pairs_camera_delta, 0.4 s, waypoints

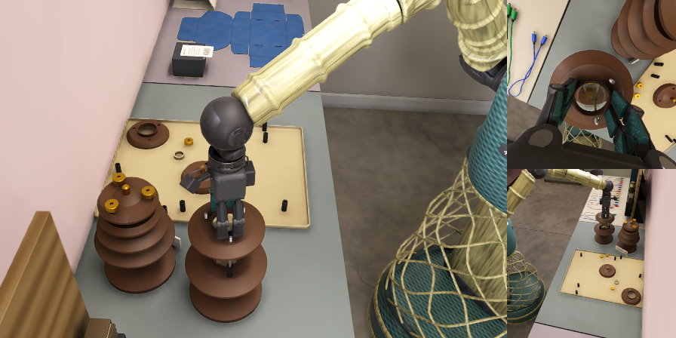R -52 93 925, -4 72 69, -21 -68 70, 59. Base. Camera 1765, 5 -72 -69

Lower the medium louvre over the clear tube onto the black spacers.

position x=-2 y=+45 z=+43 rotation rx=-0.1 ry=-0.1 rz=+0.1 grip=-10 | base forward=+0 left=+0 turn_left=+0.0
